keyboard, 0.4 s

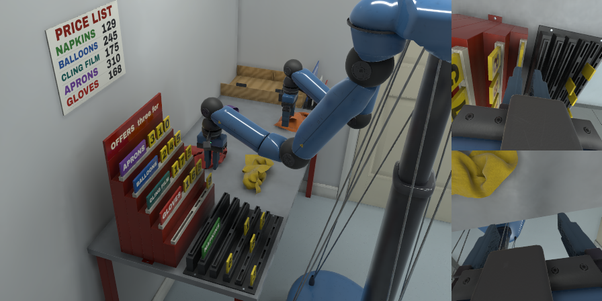R 273 885 1634, 0 100 0, 34 0 94, 94. L -41 887 1287, -1 100 0, 94 1 -35, 18. Base. Camera 1097, 1 54 84, 100 -1 0

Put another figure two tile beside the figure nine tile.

L> d64 f14 s41
